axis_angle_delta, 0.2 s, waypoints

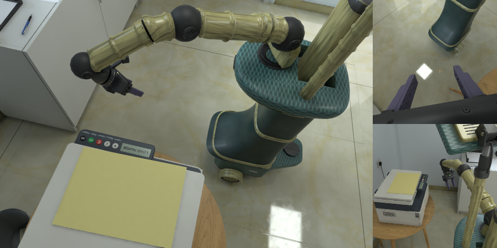R 548 251 212, -45 -37 -81, -79 59 17, 66. Camera 297 769 992, 4 -47 -88, -97 -21 7

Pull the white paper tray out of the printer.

position: -2.0 2.5 -2.2; rotation: 0.15 0.29 -0.95 18.5; gripper: 6.7
